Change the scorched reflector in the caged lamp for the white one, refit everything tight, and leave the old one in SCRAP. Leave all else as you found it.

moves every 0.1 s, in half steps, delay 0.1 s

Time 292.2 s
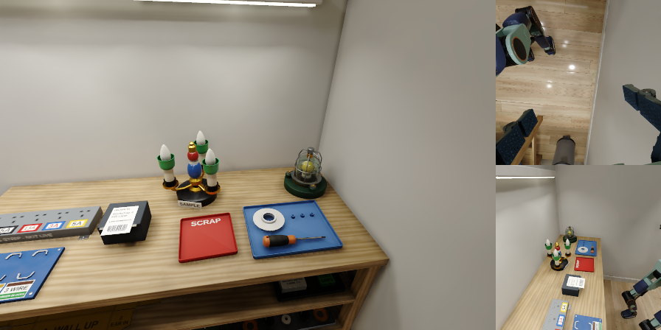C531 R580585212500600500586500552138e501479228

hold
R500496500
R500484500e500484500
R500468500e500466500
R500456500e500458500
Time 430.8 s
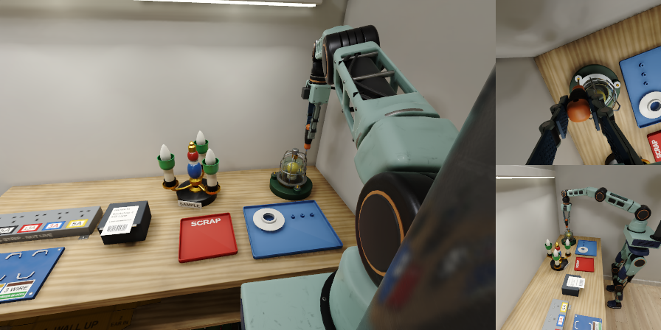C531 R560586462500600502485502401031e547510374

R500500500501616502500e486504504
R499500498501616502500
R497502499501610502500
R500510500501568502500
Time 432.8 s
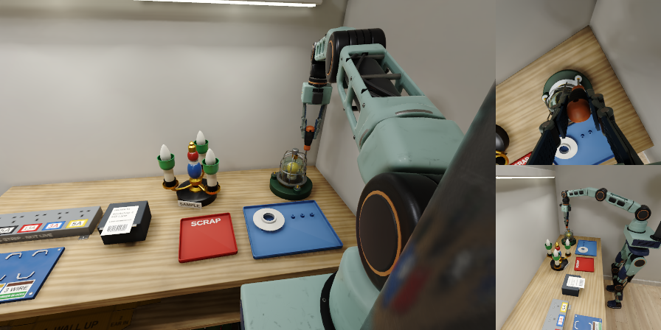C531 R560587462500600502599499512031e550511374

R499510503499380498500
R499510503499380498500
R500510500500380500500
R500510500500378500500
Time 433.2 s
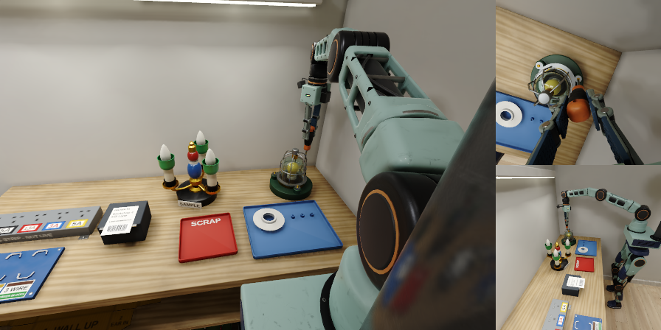C531 R559587462501600501563498578031e552511374

R498510501499378498500
R498510501499380498500
R500510500500386500500
R500510500500428500500
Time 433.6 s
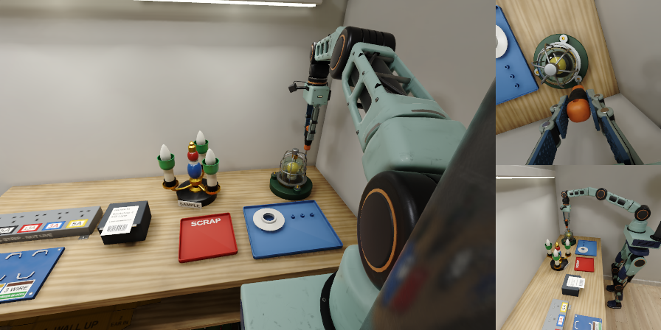C531 R559587462501600502479499598031e553510373

R500510500500474500500
hold
R501510502
hold
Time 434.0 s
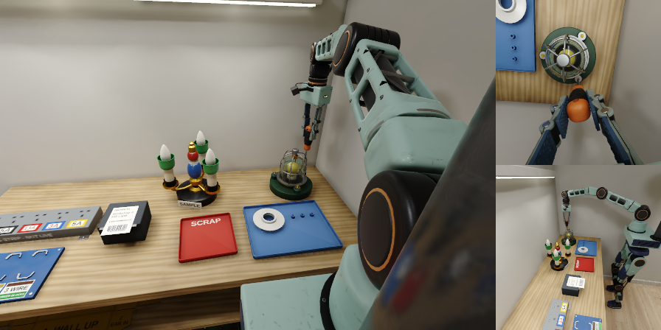C531 R559587461501600502450499586031e554509373

hold
R501498502
R501490502498506501500
R501488502499548503500
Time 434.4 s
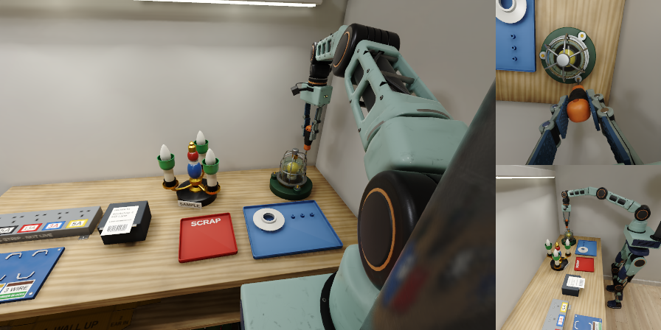C531 R559587462501600502450499586031e554510373

R500492500501594502500
R500498500501614502500
R500500500501616502500
R500500500501616502500
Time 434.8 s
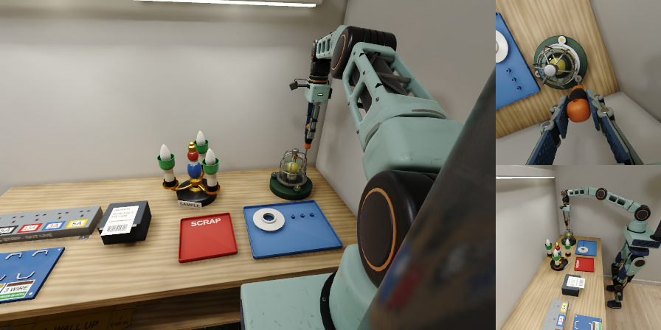C531 R560586462500600502517498599031e553510373

R500498500501618502500
R500498500501618502500
R500500500501618502500
R500500500501618502500
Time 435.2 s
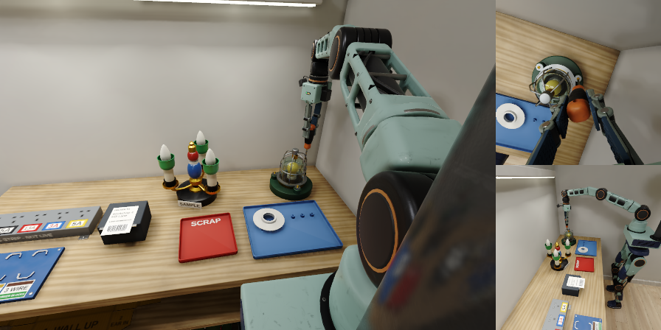C531 R560585462500600502581499559031e551510373

R502498499500618504500
R502498499500618504500
R500500500501618502500
R498500501501616502500
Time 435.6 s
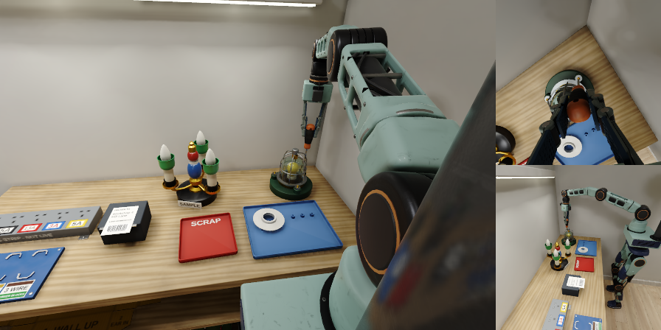C531 R560585462500600502593501463031e550510373

R500500500501618502500
R502500499499620503500
R500500500499618503500
R500500500501618502500
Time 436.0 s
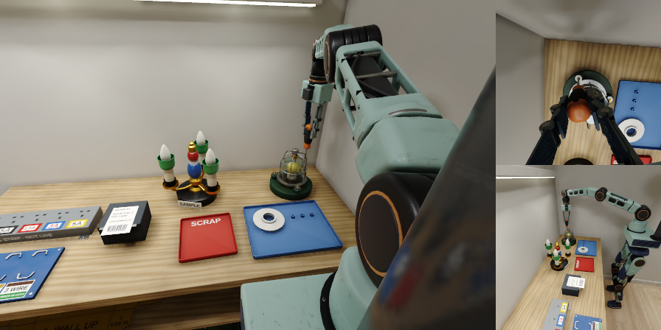C531 R560585462500600501540501408031e548510374

R499500498501616502500
R499498498501618502500
R500500500501620502500
R500500500501618502500
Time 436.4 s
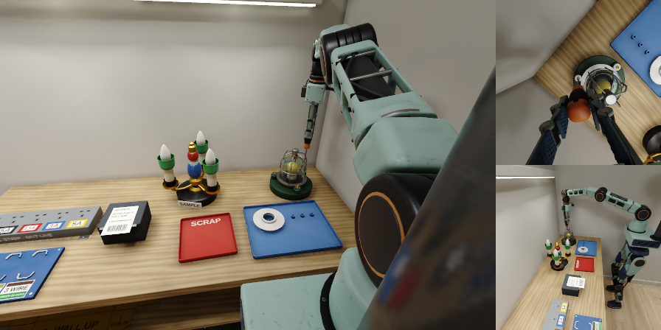C531 R560585462500600502444501417031e546510374

R500502500499610503500
R500510500499568503500
R500520500500516500500
R501514502501454497500
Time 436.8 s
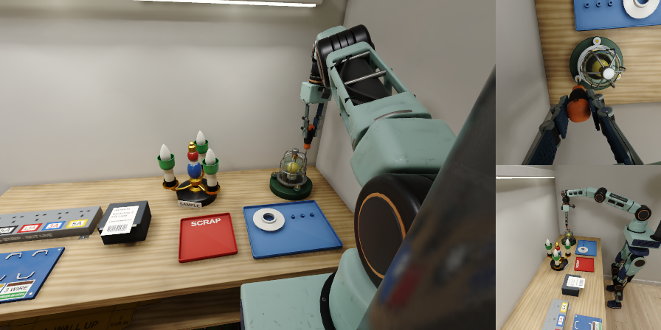C531 R560586462500600501406500466031e545511374

R500512500499406498500
R501510502499384498500
R502510499499382498500
R501508502499380498500
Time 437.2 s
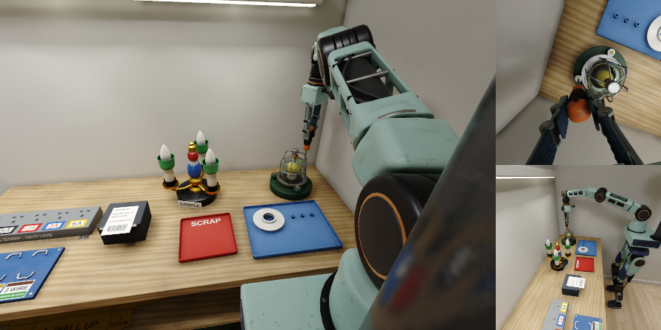C531 R560587462500600502439502421031e546511374

R501508502499380498500
R501508502499382498500
R503510501499380498500
R501508502499378498500
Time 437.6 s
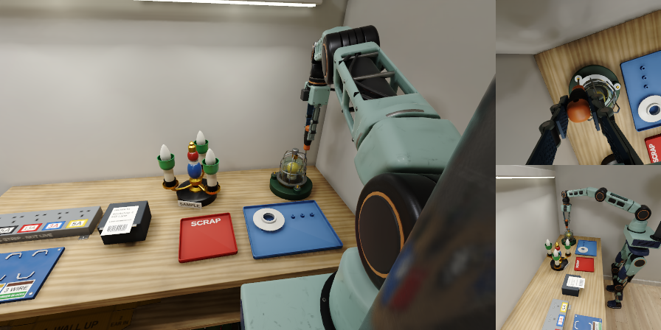C531 R560587462500600502523502403031e548511374

R501508502499380498500
R501508502499380498500
R501510502499380498500
R500508500501380497500
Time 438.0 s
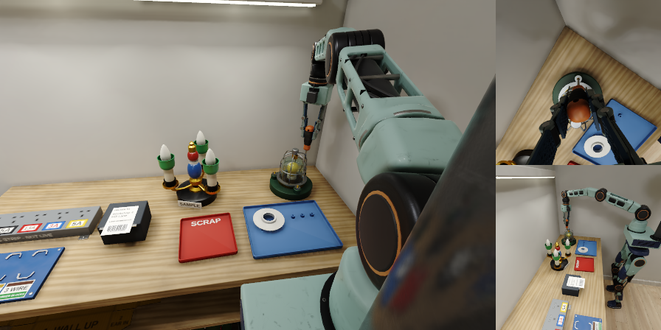C531 R560587462500600501590500457031e550511374

R500508500501380497500
R501508502499382498500
R502508504499380498500
R501508502499380498500
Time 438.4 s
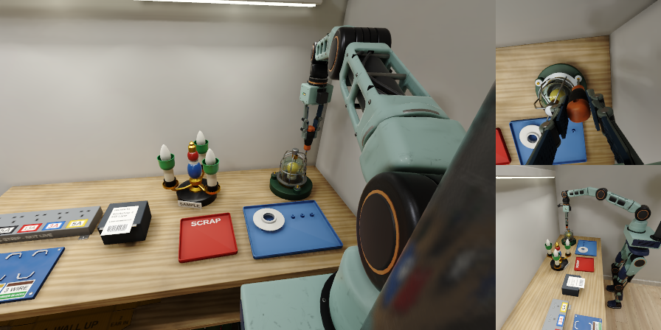C531 R560587462500600502590499543031e552510373

R498508501499380498500
R498510501499380498500
R500510500499380498500
R500510500499378498500
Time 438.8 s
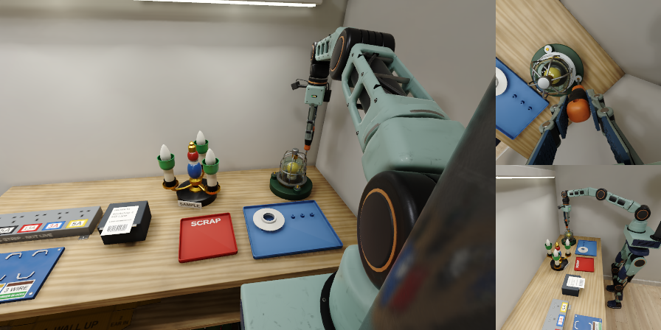C531 R560587462501600502512498599031e554511373

R501508502499388498500
R500498500500430500500
R500488500500482500500
R500486500501544502500
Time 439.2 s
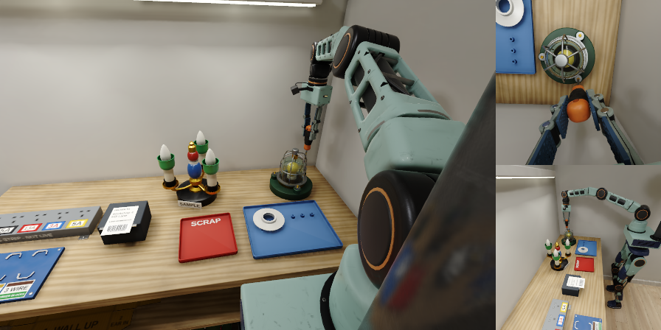C531 R560587462500600502451499587031e555510373

R498492501501594502500
R501500502499614503500
R501500502499616503500
R500500500501618502500
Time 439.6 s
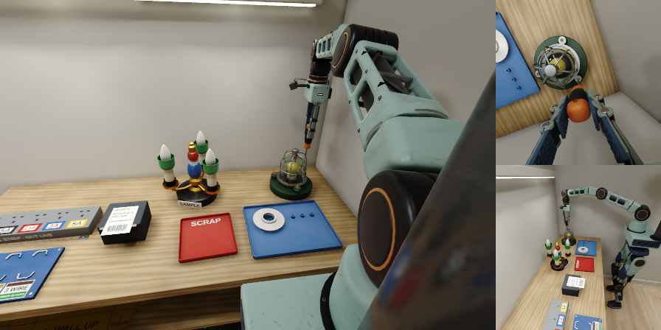C531 R560585462500600501505498600031e554510373

R499500498501616502500
R501498497501618502500
R503498501501620502500
R501498502501618502500
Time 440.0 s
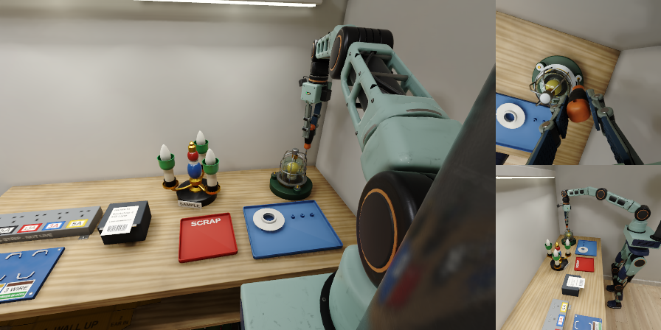C531 R560585462500600502587499549031e552510373

R500500500499616503500
R499500498499616503500
R501502497501618502500
R500500500501618502500
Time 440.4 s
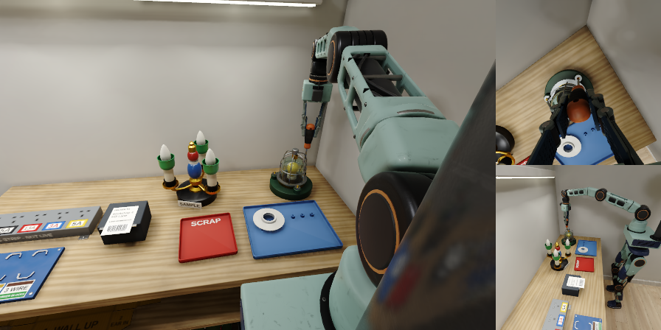C531 R560585462500600501593500463031e550510373

R500498500501618502500
R500500500501618502500
R500500500501618502500
R500500500501620502500
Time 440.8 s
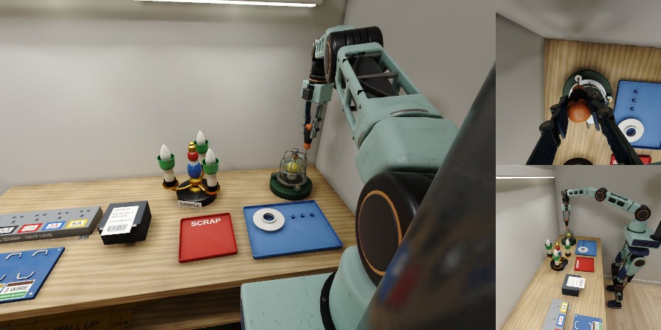C531 R560585462500600501541501409031e549510374

R500500500501616502500
R500500500501616502500
R500498500501618502500
R500500500501618502500
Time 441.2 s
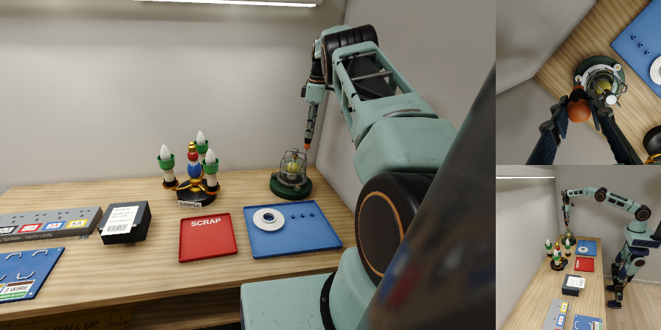C531 R560585462500600501454501411031e547511374

R500500500501610502500
R498500501501570502500
hold
R500500500500504500500
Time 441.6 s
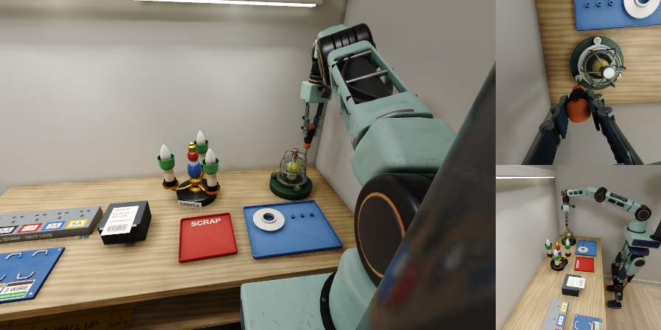C531 R560585462500600502406501467031e546511374

hold
hold
R502510499e492504501
R502518499500492500500
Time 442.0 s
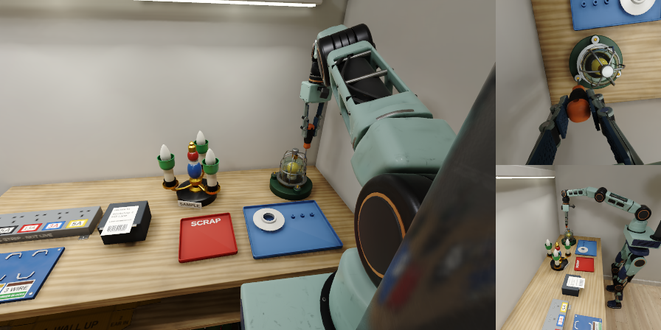C531 R560586462500600502405501467031e546511374

R500514500499450498500
R500510500499406498500
R500508500499386498500
R502508499499382498500
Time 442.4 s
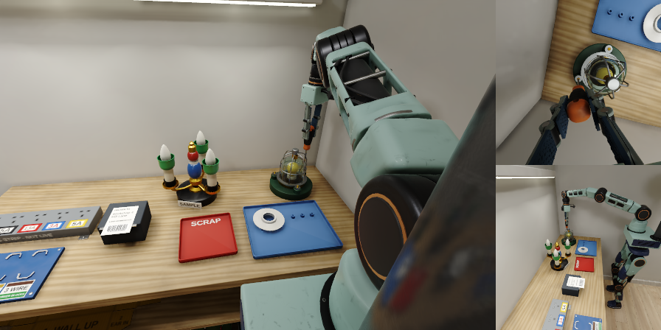C531 R560587462500600502431502428031e545511374

R502508499499380498500
R503508501499382498500
R501508502499380498500
R501508502498380496500
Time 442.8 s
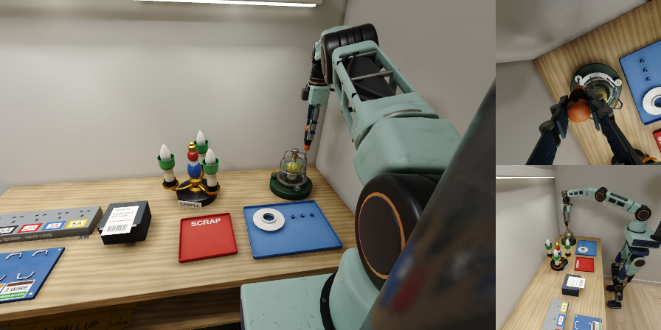C531 R560587462500600502513502401031e547510374

R501508502499382498500
R501508502499382498500
R500508500499380498500
R500508500501380497500
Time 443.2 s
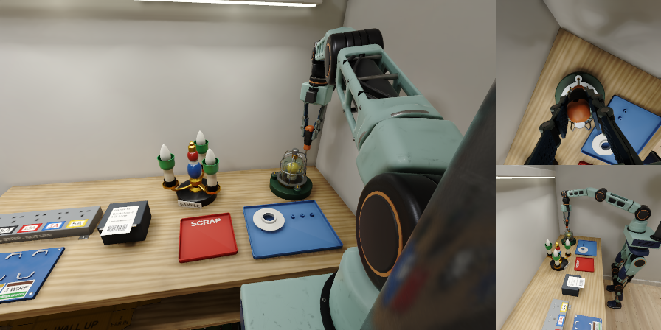C531 R560587462500600501590501457031e550511374

R500508500501380497500
R499508503499380498500
R499508503498380496500
R499508503499382498500
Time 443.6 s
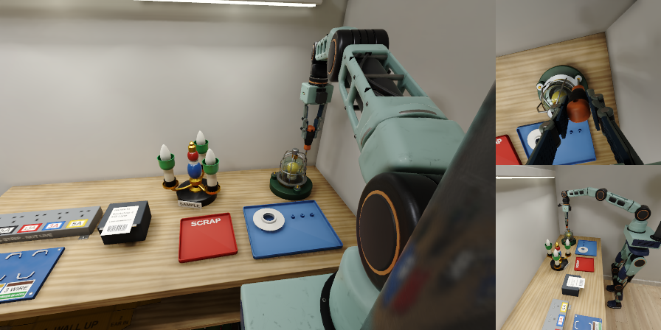C531 R560587462500600501590499544031e551511374

R500508500499382498500
R501508502499380498500
R500508500499380498500
R500508500499380498500
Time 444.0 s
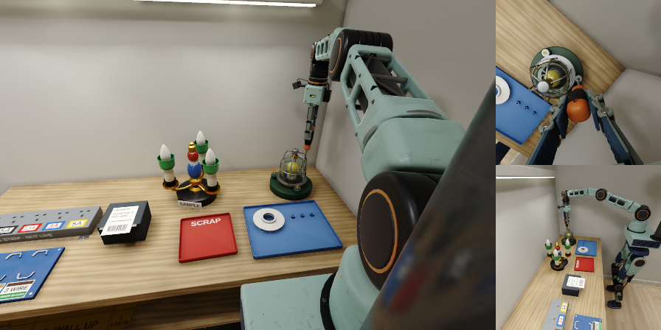C531 R560587462501600501533499594031e552511374

R500508500499382498500
R500506500500390500500
R500498500500430500500
R498488501500482500500
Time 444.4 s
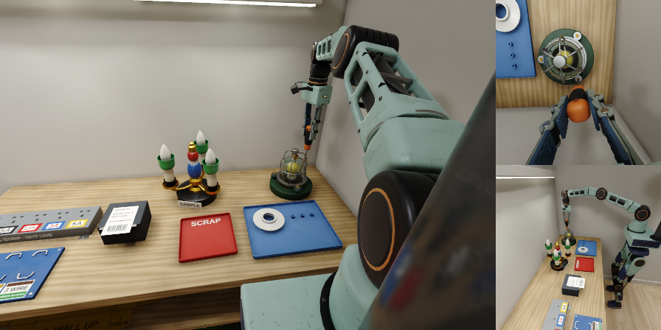C531 R560587462500600502451499587031e554510373

R498486501501544502500
R500492500501594502500
R501498502501612502500
R501500502499616503500
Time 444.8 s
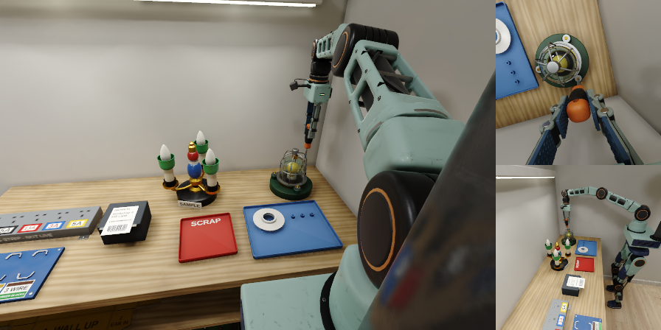C531 R560585462500600502505498600031e553510373

R500500500499618503500
R500500500501618502500
R500500500501618502500
R502498499501618502500
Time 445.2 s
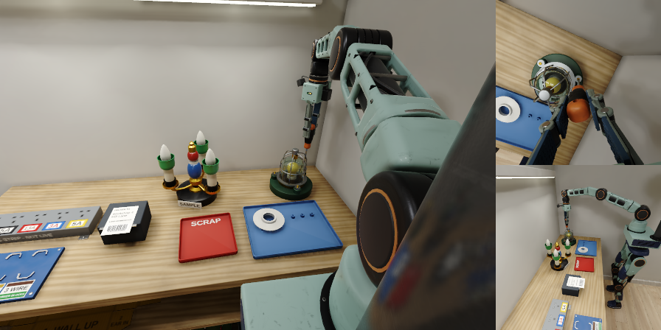C531 R560585462500600502581499558031e552510373

R502500499499618503500
R500500500499618503500
R500500500501618502500
R500500500501616502500
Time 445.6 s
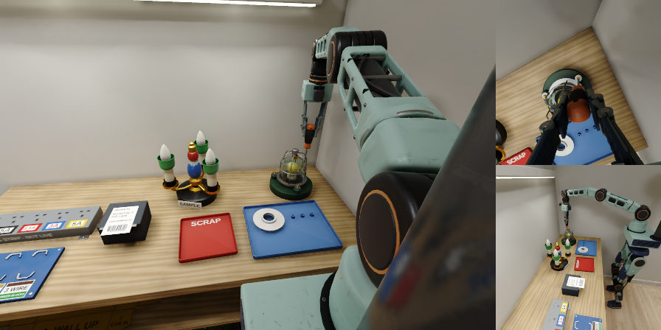C531 R560585462500600501599500485031e551511374

R499498498501618502500
R499500498501618502500
R502500499501620502500
R502498499501616502500
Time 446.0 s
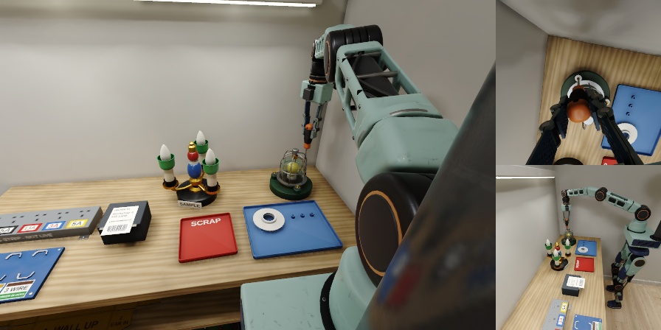C531 R560585462500600502540501408031e548510373

R500500500501616502500
R498500501501618502500
R500500500501620502500
R502498499501618502500
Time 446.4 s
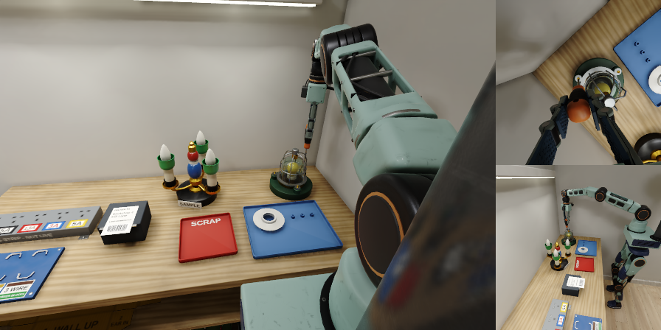C531 R560585462500600502464502407031e547510374

R499500498502618504500
R497502499502608504500
R500510500501568502500
R501518502500516500500
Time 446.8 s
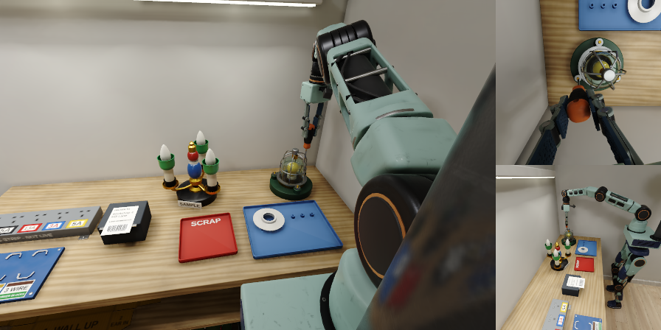C531 R560586462500600502406501466031e545510374

R501514502499456498500
R500508500499408498500
R500508500499386498500
R503508501499382498500
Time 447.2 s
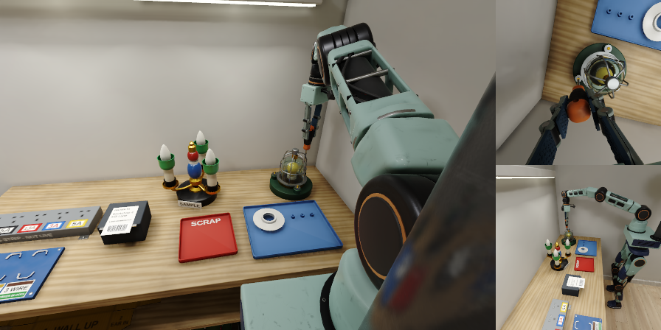C531 R560587462500600502430502429031e546510374

R503508501499382498500
R503508501499382498500
R501508502499382498500
R501508502498382496500
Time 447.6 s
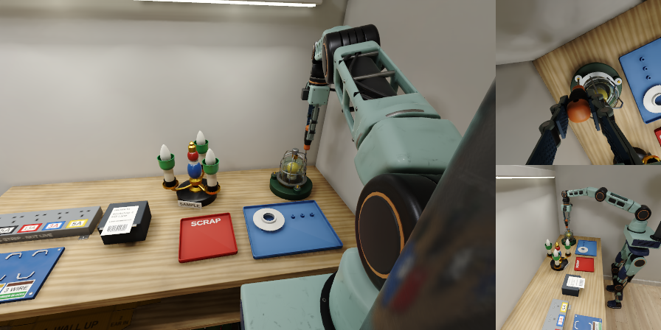C531 R560587462500600502520502402031e548511374

R501508502499380498500
R503508501499380498500
R501508502499382498500
R500508500501382497500
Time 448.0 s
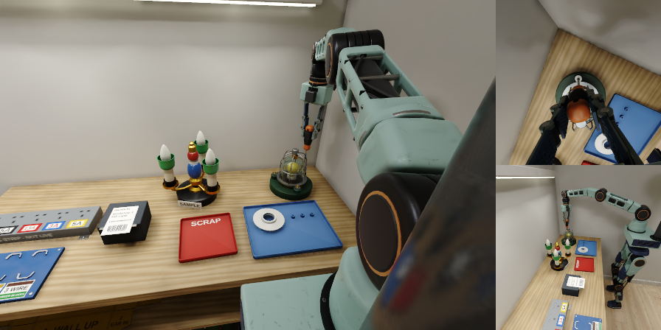C531 R560587462500600501583501444031e550511374

R500508500501382497500
R501508502499382498500
R501508502499382498500
R501508502499380498500
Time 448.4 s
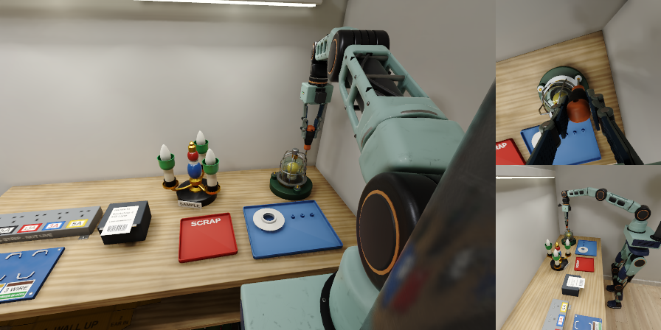C531 R560587462500600501596499527031e551511374

R498508501501380497500
R498508501499384498500
R501508502499384498500
R501508502499382498500
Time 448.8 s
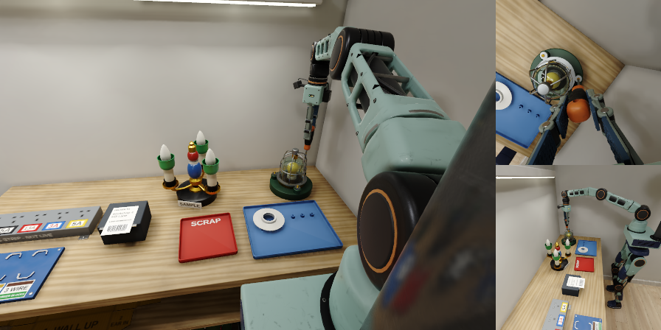C531 R559587462501600501540498591031e553511373

R500508500499380498500
R500508500499380498500
R500508500499382498500
R500508500500390500500
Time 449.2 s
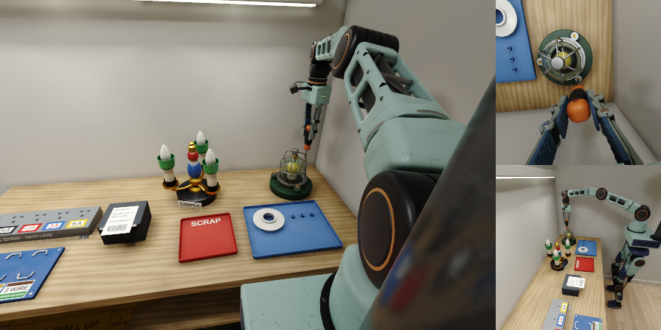C531 R559587462501600502445499584031e555510373

R500508500500432500500
R500508500500474500500
hold
hold
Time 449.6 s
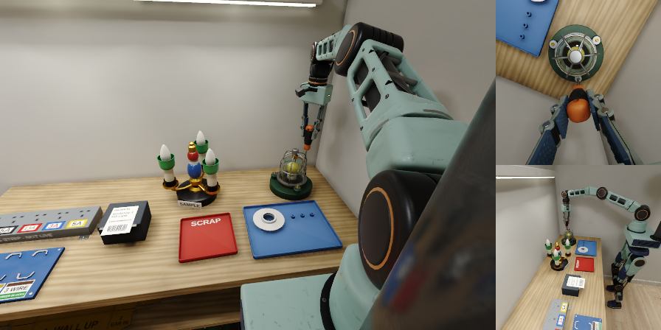C531 R559587462501600502423499564031e556510373

R500496500
R500484500
R505468502500506500500
R510462502502514499500
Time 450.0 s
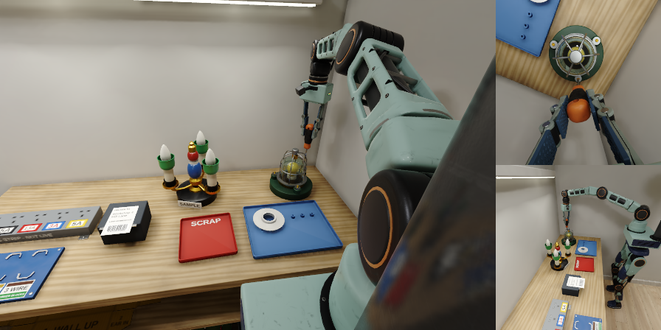C531 R560585462500600502423499564031e556509372

R509470487503518497500
R506480469506516493500
R504486446508514488500
R501492434507514486500
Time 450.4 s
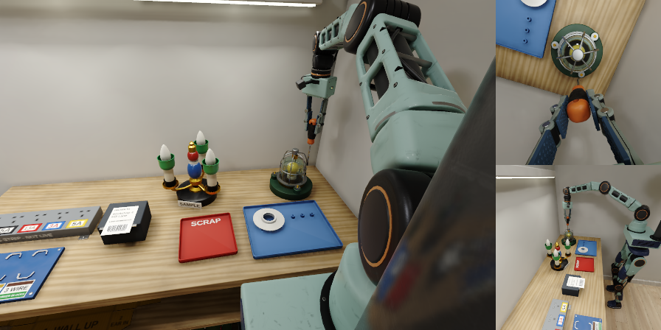C531 R561579457505600505432500573031e556499368

R495498421506514484500
R488508406507516481500e452404429
R481514396510518478500e438416431
R471524397509520476500e435438439
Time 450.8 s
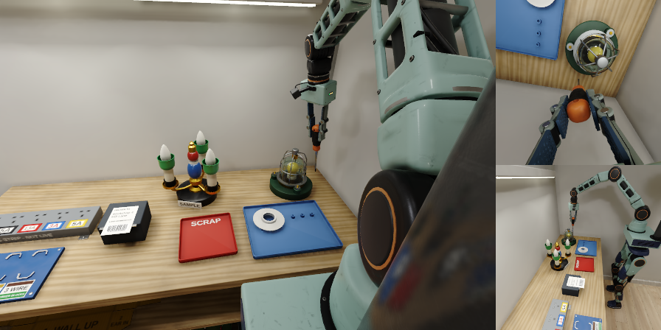C531 R560579439519598512441502581031e551476353

R462532403507520477500
R458538407506520480500
R458538407508518479500
R458538407508518479500
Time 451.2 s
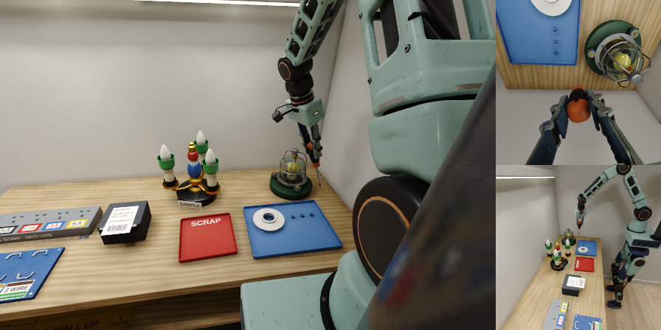C531 R551587416539591515455504589031e532464340

R457538410508520479500
R458538407510520478500
R458536407510520478500
R459536409508520479500
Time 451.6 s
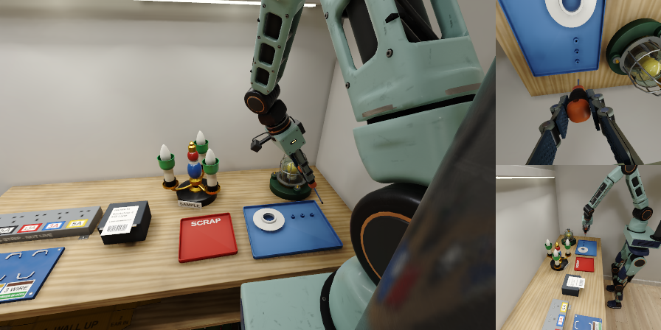C531 R543594398553583516466503594031e520465336

R461536414508520479500
R463532424507516481500
R469526437507512486500
R481516458505510491500
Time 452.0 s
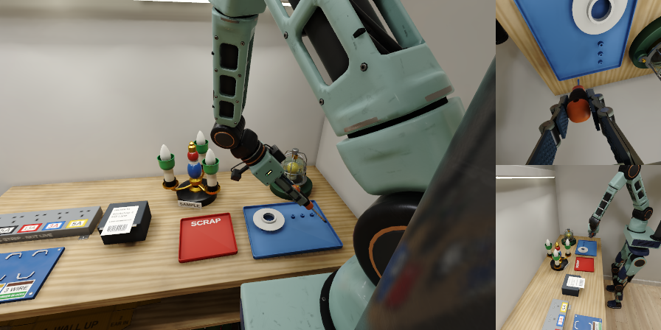C531 R534602379568572514480500598031e500472333

R492508477
R496504491
R499502498500500500500
hold
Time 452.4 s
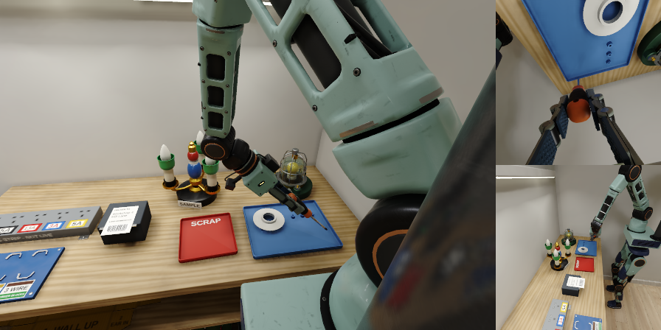C531 R533603375569571513482500598031e498473333

hold
hold
R500510500
R497524499
R491538500
